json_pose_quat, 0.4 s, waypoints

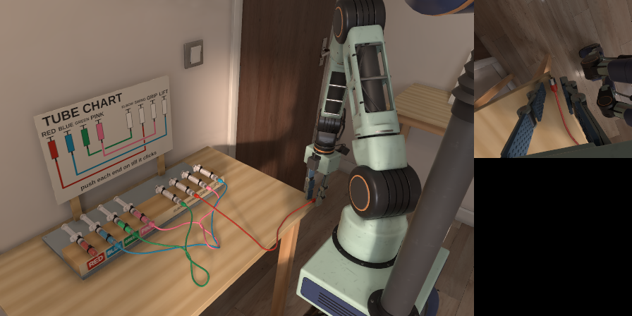R 292 -276 21, 0 1 -100, -98 21 0, 31. Base. Camera -118 660 781, 53 -66 -53, -76 -64 4
{"arm": {"position": [0.292, -0.276, 0.021], "rotation": [0.004, -0.627, 0.779, 0.003], "gripper": 0.031}, "base": [0.000, 0.000, 0.000]}

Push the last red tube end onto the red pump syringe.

{"arm": {"position": [0.292, -0.276, 0.022], "rotation": [0.004, -0.627, 0.779, 0.006], "gripper": 0.032}}
